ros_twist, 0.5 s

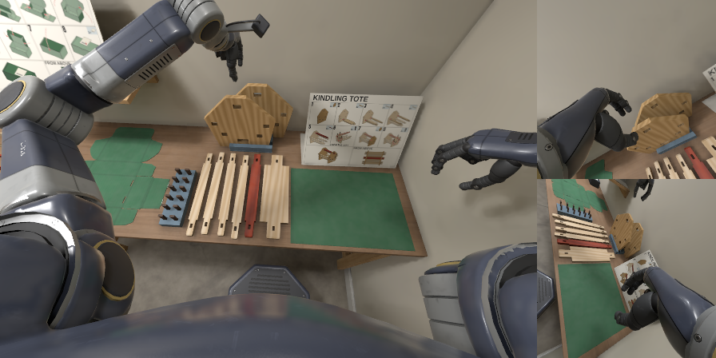R 334 -371 1250, 0 0 -100, 71 71 0, 41, tips 15 18 124, 24 74 125, 7 75 125, -10 40 66, -21 39 60. L 636 128 1282, 18 0 -98, -98 0 -18, 41, tips 15 -19 124, 24 -74 125, 6 -74 125, -10 -40 66, -21 -39 60. Base. Head 4 60. Camera 100 3 1604, 50 3 -87, 6 -100 0

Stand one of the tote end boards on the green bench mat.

right_twist: {linear: {x: -0.025, y: -0.002, z: -0.020}, angular: {x: 0.00, y: -0.01, z: 0.13}}
right_gripper: {position: 0.040}
right_thumb: {thumb_x: 0.000, thumb_y: 0.000, thumb_z: 0.000}
right_index: {index_x: 0.000, index_y: 0.000, index_z: 0.000}
right_middle: {middle_x: 0.000, middle_y: 0.000, middle_z: 0.000}
right_ring: {ring_x: 0.000, ring_y: 0.000, ring_z: 0.000}
right_little: {little_x: 0.000, little_y: 0.000, little_z: 0.000}
left_twist: {linear: {x: 0.102, y: 0.052, z: -0.167}, angular: {x: 0.00, y: -0.10, z: 0.00}}
left_gripper: {position: 0.041}
left_thumb: {thumb_x: 0.000, thumb_y: 0.000, thumb_z: 0.000}
left_index: {index_x: 0.000, index_y: 0.000, index_z: 0.000}
left_middle: {middle_x: 0.000, middle_y: 0.000, middle_z: 0.000}
left_ring: {ring_x: 0.000, ring_y: 0.000, ring_z: 0.000}
left_little: {little_x: 0.000, little_y: 0.000, little_z: 0.000}
cmd_vel: {linear: {x: 0.000, y: 0.000}, angular: {z: 0.000}}
head: {pan: 0.00, tilt: 0.00}
